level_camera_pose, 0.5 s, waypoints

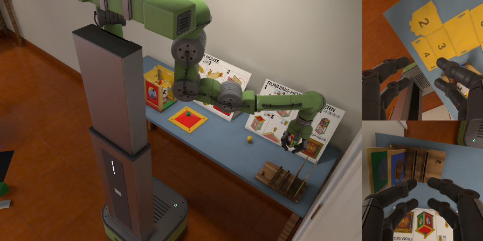R 513 919 851, -2 100 1, -86 -2 51, 14, tips 18 -15 147, 18 15 147, -18 15 147, -18 -15 147. L -345 878 1552, 0 100 0, 95 0 32, 39, tips 18 28 146, 18 -27 147, -18 -27 147, -18 27 147. Base. Camera 1160, 3 68 74, 100 -4 0
R628730463498600501414498551014t500500500i500500500m500500500r500500500 L414719638500600500595500532039t500500500i500500500m500500500r500500500 B500500500

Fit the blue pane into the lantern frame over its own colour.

R640733449499600501423498564014r500500499
